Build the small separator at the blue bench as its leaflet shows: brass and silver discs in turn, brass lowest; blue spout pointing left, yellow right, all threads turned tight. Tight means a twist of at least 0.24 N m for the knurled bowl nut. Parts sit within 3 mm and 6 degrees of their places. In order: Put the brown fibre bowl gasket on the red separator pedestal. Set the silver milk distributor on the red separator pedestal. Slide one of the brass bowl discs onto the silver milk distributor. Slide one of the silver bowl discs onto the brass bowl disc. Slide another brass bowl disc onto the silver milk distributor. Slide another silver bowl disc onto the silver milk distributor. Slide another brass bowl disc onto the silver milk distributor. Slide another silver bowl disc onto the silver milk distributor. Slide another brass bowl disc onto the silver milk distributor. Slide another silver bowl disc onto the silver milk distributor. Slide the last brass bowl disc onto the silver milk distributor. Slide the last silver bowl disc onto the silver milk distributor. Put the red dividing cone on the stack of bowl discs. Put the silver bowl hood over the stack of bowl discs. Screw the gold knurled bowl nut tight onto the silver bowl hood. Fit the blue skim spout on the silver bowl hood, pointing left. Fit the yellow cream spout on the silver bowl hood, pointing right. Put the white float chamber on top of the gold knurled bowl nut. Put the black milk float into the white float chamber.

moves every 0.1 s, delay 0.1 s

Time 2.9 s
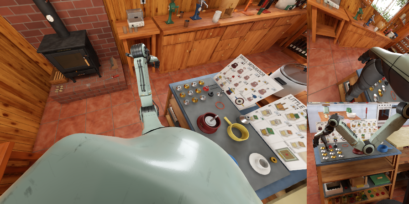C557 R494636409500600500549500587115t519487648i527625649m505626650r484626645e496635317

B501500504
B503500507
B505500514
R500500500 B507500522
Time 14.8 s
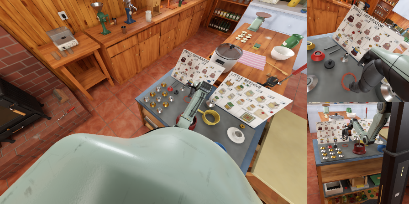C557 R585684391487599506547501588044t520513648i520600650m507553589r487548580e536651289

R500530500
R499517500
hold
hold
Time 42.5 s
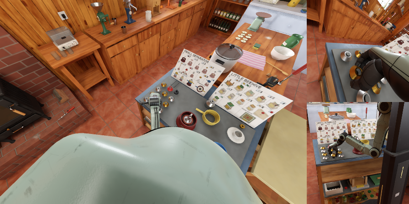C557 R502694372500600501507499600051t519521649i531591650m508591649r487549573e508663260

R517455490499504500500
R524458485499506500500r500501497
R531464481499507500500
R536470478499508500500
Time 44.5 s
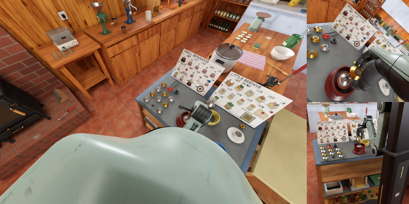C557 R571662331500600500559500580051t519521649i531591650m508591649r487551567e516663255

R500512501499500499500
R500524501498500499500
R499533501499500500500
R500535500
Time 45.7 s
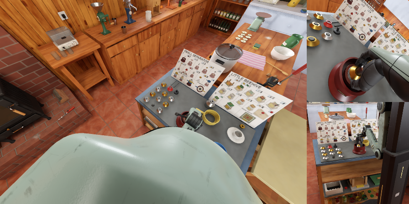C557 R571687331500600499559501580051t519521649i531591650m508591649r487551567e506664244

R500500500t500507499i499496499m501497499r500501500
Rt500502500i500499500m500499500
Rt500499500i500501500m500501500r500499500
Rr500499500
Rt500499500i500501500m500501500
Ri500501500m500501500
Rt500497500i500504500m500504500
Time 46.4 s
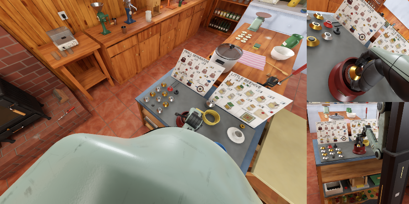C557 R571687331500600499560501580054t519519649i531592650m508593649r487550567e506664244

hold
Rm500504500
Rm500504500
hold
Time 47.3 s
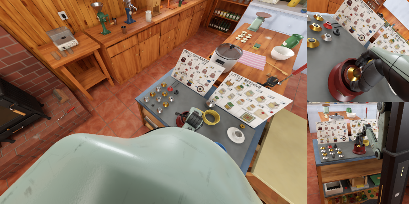C557 R571683331501600499560500580061t519516649i531595650m508598649r487550568e506664245

R493458503500498500500t501500500r500500508
R484458508500494501500r500499507
R473464514499491501500r500499506
R464476519499489500500r500499504
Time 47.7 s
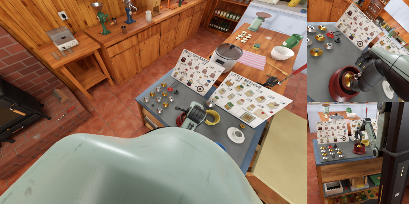C557 R563664335501600499553500585061t519516649i531596650m508596649r487549577e513663254

R457487522500488501500
R455495522500487501500
R455500522500486501500
R455505523501486501500
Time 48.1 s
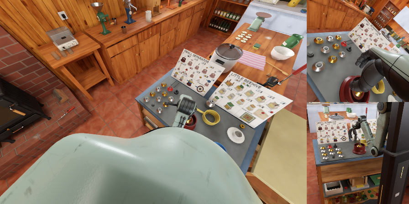C557 R545661344501600499536500593061t519516649i531596650m508596649r487548579e513663258

R455510523501486502500
R457516522500487502500
R460523520501488501500
R465531517501489501500
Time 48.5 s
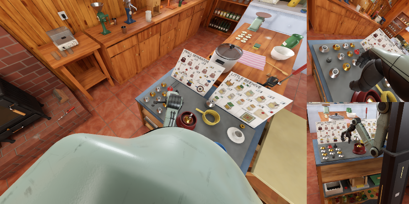C557 R528666353501600499519501598061t519516649i531596650m508596649r487548579e512663258

R472538514501491501500
R480543510501494501500
R487545506501496501500
R493539503
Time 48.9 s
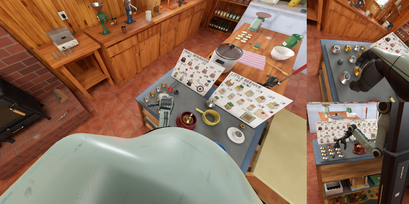C557 R516686358500600499507501600061t519516649i531596650m508596649r487548579e509664251

R497529500
R499516499
hold
R500501500
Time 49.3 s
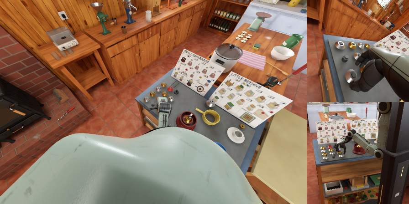C557 R515693359500600500506500600061t519516649i531596650m508596649r487548579e509664247

hold
R500502500t500499500i500501500m500501501
R501511500
R502520500
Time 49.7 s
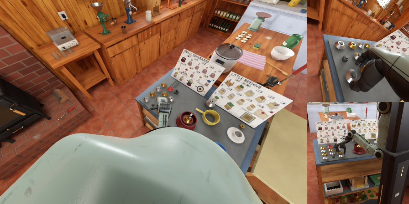C557 R516695359500600500506500600062t519516649i531596650m508597650r487548579e509664247

R502523500i500501500
R501521501
R500513500
hold
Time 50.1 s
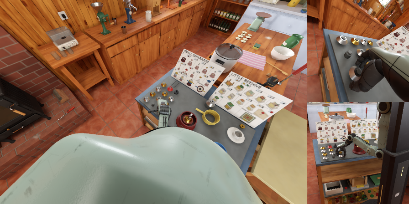C557 R516704359500600500506500600063t519515649i531597650m508597650r487548579e508664245

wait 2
Rt500502500i500498500m500498500
Rt500505500i500495500m500494500
hold
Rt500505500i500495500m500494500
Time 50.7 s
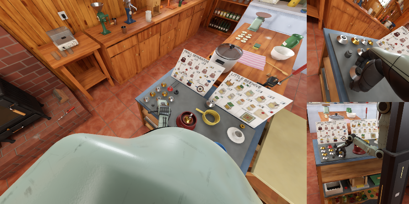C557 R516704359500600500506500600059t519517649i531595650m508595650r487548579e508664244

Rt500504500i500495500m500494500
Rt500499500i500495500m500500499
Rt500501500i499500500m500498499
Rt500506499i500499500m500497499r500500499
Rt501511498i500498499m500495499r500500496
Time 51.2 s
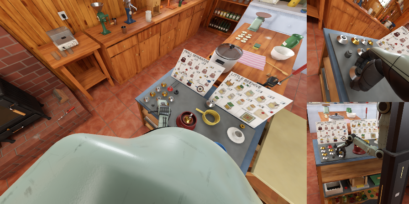C557 R516704359500600500506500600053t519518649i531590650m508591650r487548579e508664244

Rm500496499
R500498500i499495499m500494499r500500496
R500487500r500500497
R501474500r500500497
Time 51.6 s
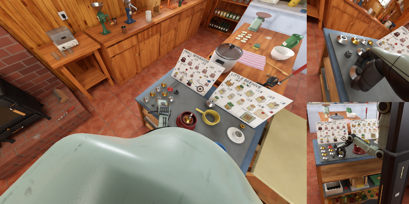C557 R516703358500600500506500600051t520520648i531591650m508591650r487549575e508664245

R505461498500501500500i500496500r500501497
R509453496500503500500
R517452492500505500500m500495499r500501497
R525455487499507500500
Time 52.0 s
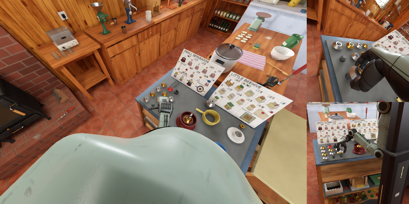C557 R519685357500600501510499600051t520520648i531590650m508590650r487549571e509664249

R533460483499510500500r500501497
R539467480499512500500
R543475478499513500500
R545481477499514500500r500501499
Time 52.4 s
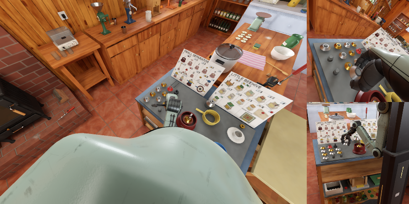C557 R532670350500600501523499597051t520520648i531590650m508590650r487550568e510664252

R547486476499515500500
R549490476499515499500
R548494476499515499500
R546496477499514499500
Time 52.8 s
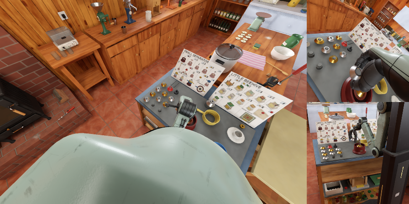C557 R555663339499600501546499589051t520520648i531590650m508590650r487551568e513663254

R539498480499512499500
R529500485499509499500
R516500492499505499500
hold
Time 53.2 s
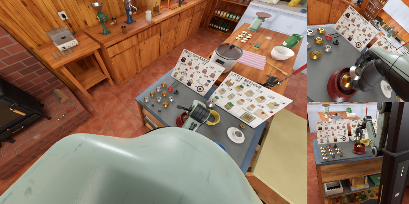C557 R569662332499600501558500581051t520520648i531590650m508590650r487551568e515663255

hold
hold
R500512500500500499500
R501524500500500498500
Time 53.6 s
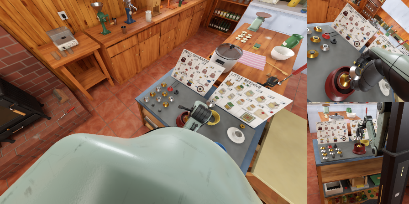C557 R570662331500600500559500580051t520520648i531590650m508590650r487551568e516663255

R500532500
R500536500500500499500
R500534500
R500528500
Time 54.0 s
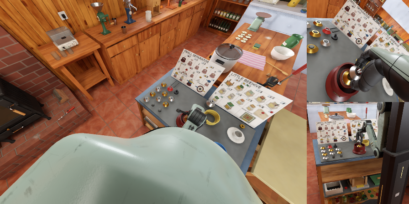C557 R571677331502600500559499580051t520520648i531590650m508590650r487551568e508664246

R500523500
R500519499
R500511499
hold
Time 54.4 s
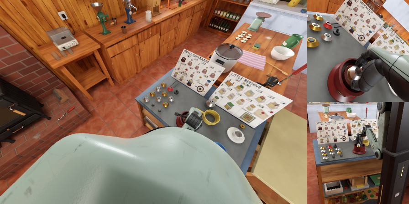C557 R571687331502600500559499580051t520520648i531590650m508590650r487551568e505663243

R500500500
hold
Rt500507500i499497500m500496499
Rt500502500i500499500m500499500
Rt500499500i500501500m500501500
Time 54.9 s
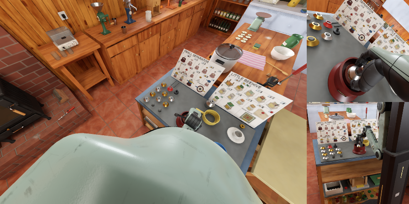C557 R571687331502600500559499580051t520520648i531590650m508590650r487551568e505663243

hold
Rt500499500i500501500m500501500
Ri500501500m500501500
Rt500497500i500504500m500503500
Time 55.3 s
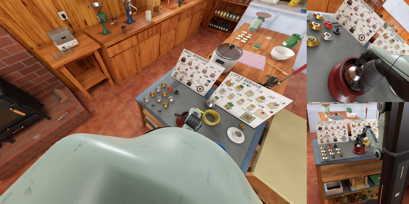C557 R571687331502600500559499580054t520518648i531591650m508592650r487551568e505663243

hold
Rt500499500i500504500
Ri500501500
hold
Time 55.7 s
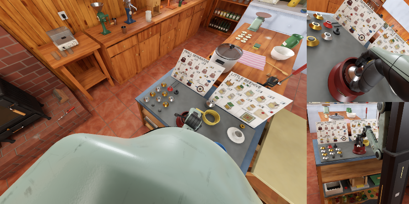C557 R571687331502600500559499580059t520516648i531595650m508594650r487551568e505663243

Rm500501500
R500497500m500502500
R500487500
R500475501m500502500r500499504
R497462504500499500500m500501500r500499506
R492454508500498500500r500499506
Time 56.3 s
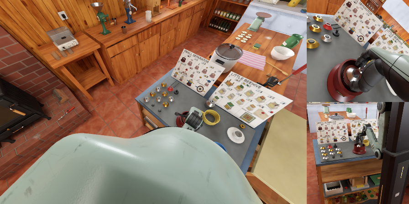C557 R571681331502600500559498580060t520516648i531595650m508596650r487551568e507664245

R483457518500495501500r500499507
R475466528499491501500r500499506
R468478536499489501500m500499500r500499505
R464490540500488501500
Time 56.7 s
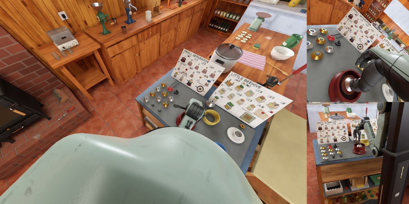C557 R564664339502600500553498585060t520516648i531595650m508596650r487549577e515663256

R462499540500487501500r500499501
R462505540500487502500
R463512539500487502500
R465520538501488501500
